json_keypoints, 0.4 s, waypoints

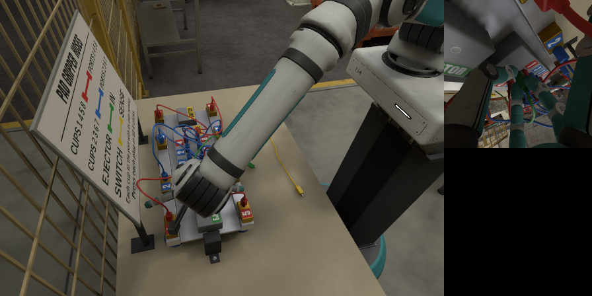R 670 116 125, 2 -64 -77, -2 -77 64, 15, tips 0 -14 146, 112 -36 130, 11 11 147, -11 11 147, -113 -37 129. Base. Camera 695 518 668, -16 -67 -73, -97 22 1
{"arm": {"points": [668.3, 193.1, 217.7, 670.7, 129.7, 114.3, 670.0, 102.9, 136.6], "thumb": [0.0, -14.3, 146.5], "index": [111.6, -36.3, 130.4], "middle": [11.3, 11.5, 147.1], "ring": [-11.0, 11.5, 147.1], "little": [-113.4, -36.6, 128.7]}, "base": [0.0, 0.0, 0.000]}

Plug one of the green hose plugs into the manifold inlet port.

{"arm": {"points": [640.4, 192.4, 216.4, 643.0, 131.6, 110.9, 642.2, 99.9, 137.3], "thumb": [0.0, -14.6, 146.7], "index": [113.3, -36.8, 128.6], "middle": [-24.7, 10.0, 129.1], "ring": [25.0, 8.5, 128.1], "little": [-113.4, -36.5, 128.9]}, "base": [0.0, -0.2, 0.000]}
